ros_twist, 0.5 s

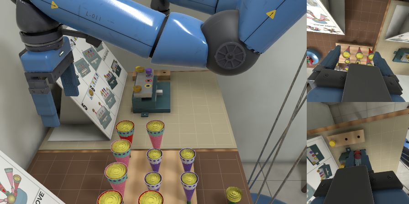R 461 -375 911, 0 0 -100, -100 -8 0, 20. L 595 187 1040, 0 0 -100, 0 -100 0, 94. Base. Camera 343 629 1343, 13 -83 -55, -99 -12 -5

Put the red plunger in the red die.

right_twist: {linear: {x: 0.041, y: 0.180, z: 0.079}, angular: {x: 0.00, y: 0.00, z: 0.00}}
right_gripper: {position: 0.000}
left_twist: {linear: {x: 0.000, y: 0.000, z: 0.000}, angular: {x: 0.00, y: 0.00, z: 0.00}}
left_gripper: {position: 0.094}
cmd_vel: {linear: {x: 0.000, y: 0.000}, angular: {z: 0.000}}
